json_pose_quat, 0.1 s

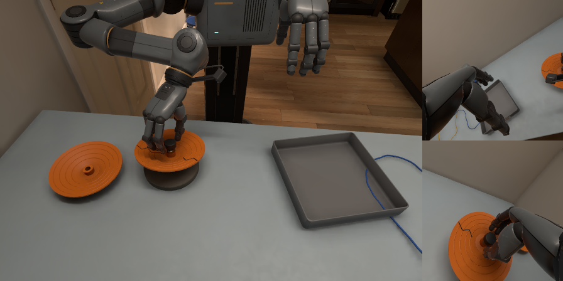R 562 -234 81, 21 -3 -98, 71 -68 17, 41, tips 17 18 123, 26 75 125, 6 76 124, -13 40 66. L 520 27 275, 0 0 -100, -100 0 0, 96, tips 17 13 122, 29 -106 123, 6 -107 125, -18 -107 121. Base. Camera 976 -170 517, -68 6 -73, 9 100 0
{"right": {"position": [0.562, -0.234, 0.081], "rotation": [0.057, 0.912, 0.397, 0.088], "gripper": 0.041, "thumb": [0.017, 0.018, 0.123], "index": [0.026, 0.075, 0.125], "middle": [0.006, 0.076, 0.124], "ring": [-0.013, 0.040, 0.066]}, "left": {"position": [0.520, 0.027, 0.275], "rotation": [0.000, 0.707, -0.707, 0.000], "gripper": 0.096, "thumb": [0.017, 0.013, 0.122], "index": [0.029, -0.106, 0.123], "middle": [0.006, -0.107, 0.125], "ring": [-0.018, -0.107, 0.121]}, "base": [0.000, 0.000, 0.000]}

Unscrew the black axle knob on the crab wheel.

{"right": {"position": [0.562, -0.234, 0.082], "rotation": [0.056, 0.910, 0.401, 0.089], "gripper": 0.037, "thumb": [0.017, 0.021, 0.123], "index": [0.026, 0.072, 0.125], "middle": [0.006, 0.074, 0.124], "ring": [-0.013, 0.041, 0.066]}}
